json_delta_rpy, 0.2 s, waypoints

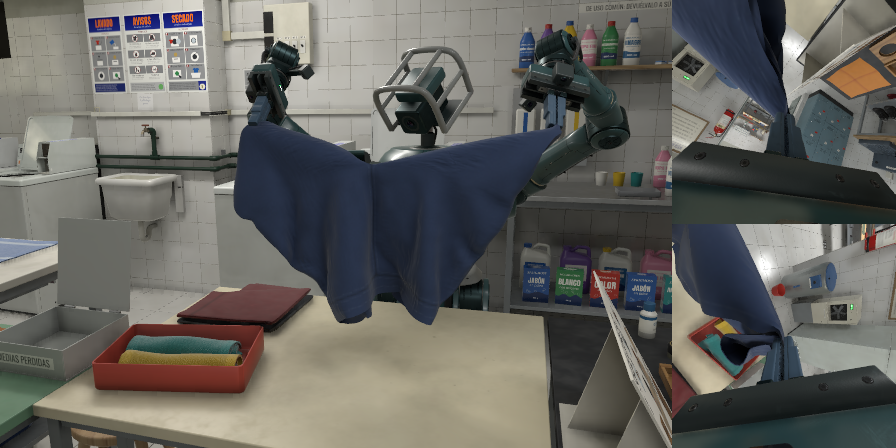R 587 -260 1342, 76 1 -65, 65 0 76, 3. L 585 312 1338, 76 0 -65, -23 94 -26, 2. Base. Camera 1692 272 1397, -93 -31 -22, -31 95 -2

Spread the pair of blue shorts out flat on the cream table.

{"right": {"position": {"x": -0.4, "y": -0.8, "z": -0.5}, "rotation": {"roll": -0.1, "pitch": 0.0, "yaw": -0.2}, "grip": 0.02}, "left": {"position": {"x": -0.7, "y": 1.1, "z": -0.8}, "rotation": {"roll": 0.0, "pitch": 0.0, "yaw": 0.3}, "grip": 0.00}, "base": {"forward": 0.0, "left": -0.2, "turn_left": 0.0}}
